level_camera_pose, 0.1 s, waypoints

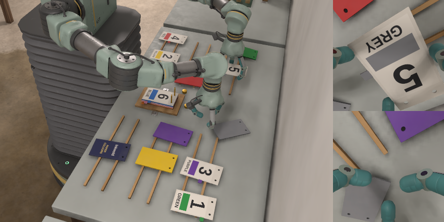R 163 904 911, 0 100 0, -15 0 99, 36, tips 0 -31 136, 20 12 130, -21 11 131. L 268 877 1160, 0 100 0, 30 0 96, 97, tips 0 63 146, 47 -27 147, -45 -27 147. Base. Camera 968, 1 69 72, 100 -2 0
R541726478500600500485500599036t500500500i500500500m500500500 L567719540500600500530500596097t500500500i500500500m500500500 B500500500

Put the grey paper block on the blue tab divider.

R547727479501600500481500598042t500502496i504503502m496503502 L567719540500600500530500596094t500498500i499502500m500501500 B500501500
